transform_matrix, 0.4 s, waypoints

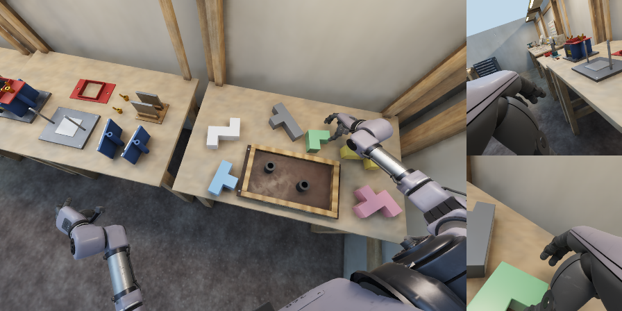R 398 -598 93, 12 21 -97, 87 -50 0, 72, tips 15 3 124, 24 90 126, 5 90 125, -11 40 67, -27 38 60. L 536 424 121, 45 1 -89, -61 -72 -32, 96, tips 15 12 123, 26 -105 124, 5 -106 125, -16 -106 122, -40 -102 103. Base. Camera 210 -25 877, 32 -16 -93, -45 -89 0
right matrix: 0.487 0.865 0.119 0.398 0.839 -0.502 0.210 -0.598 0.242 -0.002 -0.970 0.093; gripper: 0.072; thumb: 0.015 0.003 0.124; index: 0.024 0.090 0.126; middle: 0.005 0.090 0.125; ring: -0.011 0.040 0.067; little: -0.027 0.038 0.060
left matrix: 0.647 -0.613 0.453 0.536 -0.690 -0.724 0.006 0.424 0.324 -0.317 -0.891 0.121; gripper: 0.096; thumb: 0.015 0.012 0.123; index: 0.026 -0.105 0.124; middle: 0.005 -0.106 0.125; ring: -0.016 -0.106 0.122; little: -0.040 -0.102 0.103
base: 0.000 0.000 0.000

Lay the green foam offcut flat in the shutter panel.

right matrix: 0.488 0.865 0.119 0.396 0.839 -0.502 0.210 -0.599 0.242 -0.002 -0.970 0.061; gripper: 0.061; thumb: 0.015 0.010 0.124; index: 0.024 0.086 0.126; middle: 0.005 0.085 0.125
left matrix: 0.647 -0.613 0.453 0.536 -0.690 -0.723 0.006 0.424 0.324 -0.317 -0.891 0.121
